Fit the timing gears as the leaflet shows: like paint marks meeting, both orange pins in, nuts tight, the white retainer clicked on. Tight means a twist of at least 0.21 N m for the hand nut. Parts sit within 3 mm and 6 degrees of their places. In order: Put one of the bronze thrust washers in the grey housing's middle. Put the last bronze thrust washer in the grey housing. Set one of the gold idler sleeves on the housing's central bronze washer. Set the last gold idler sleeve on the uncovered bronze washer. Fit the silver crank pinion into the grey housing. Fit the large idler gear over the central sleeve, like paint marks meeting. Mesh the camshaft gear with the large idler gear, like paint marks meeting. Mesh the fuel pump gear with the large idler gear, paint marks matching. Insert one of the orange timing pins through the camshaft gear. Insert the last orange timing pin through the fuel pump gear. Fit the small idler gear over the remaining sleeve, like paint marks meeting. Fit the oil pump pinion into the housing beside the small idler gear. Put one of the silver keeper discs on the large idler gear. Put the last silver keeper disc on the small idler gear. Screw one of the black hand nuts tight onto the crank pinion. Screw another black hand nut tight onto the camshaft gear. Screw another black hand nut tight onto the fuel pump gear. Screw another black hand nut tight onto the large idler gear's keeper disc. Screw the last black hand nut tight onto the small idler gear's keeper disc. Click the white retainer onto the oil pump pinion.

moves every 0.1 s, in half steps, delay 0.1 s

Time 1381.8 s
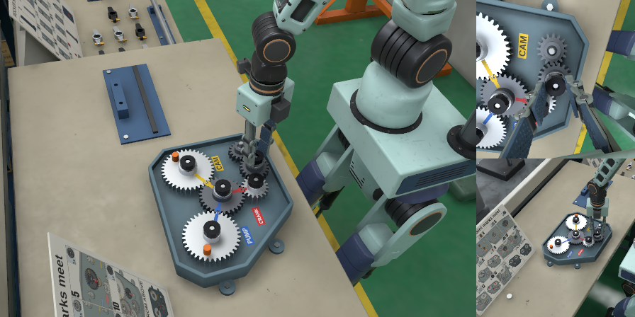C549 R524679410500600500572500570032e570535416

hold
hold
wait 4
R500500500500500500515
R500500500500500500509
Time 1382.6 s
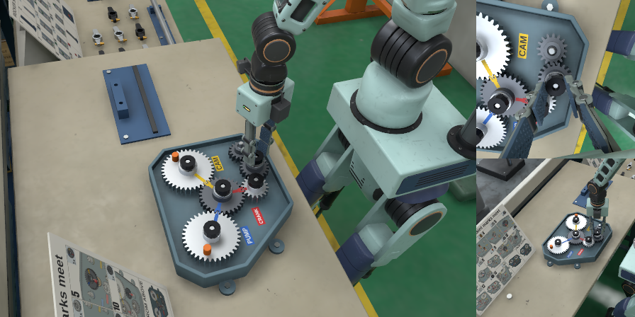C549 R524679410500600500572500570031e570535416

hold
hold
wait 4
R500500500500500500478
hold
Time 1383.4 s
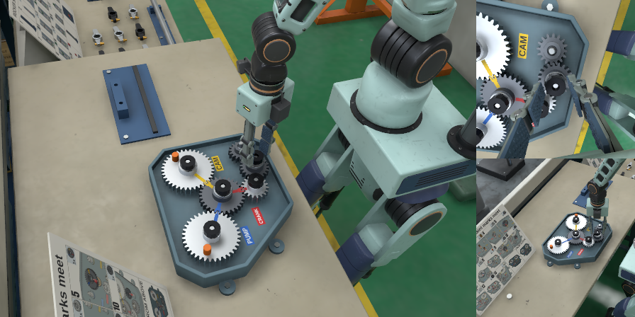C549 R524679410500600500572500570041e570535416

hold
hold
hold
hold
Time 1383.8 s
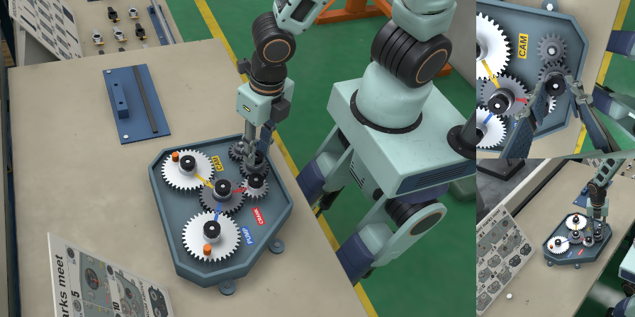C549 R524679410500600500572500570032e570535416

hold
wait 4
R500500500500500500514
R500500500500500500509
hold
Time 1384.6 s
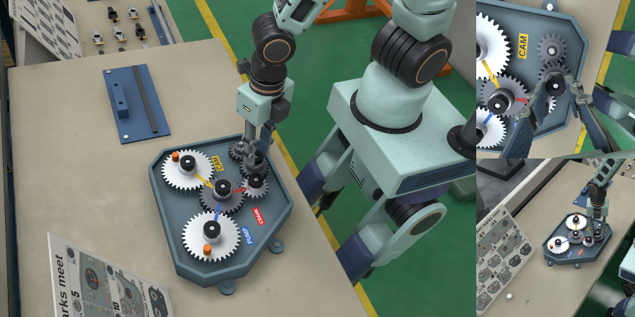C549 R524679410500600500572500570033e570535416

hold
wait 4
R500500500500500500478
hold
hold
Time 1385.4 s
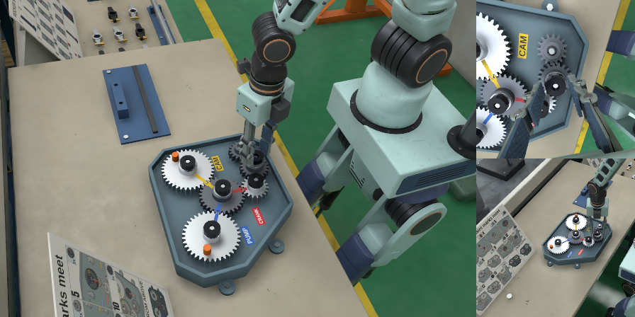C549 R524679410500600500572500570039e570535416

hold
hold
hold
hold
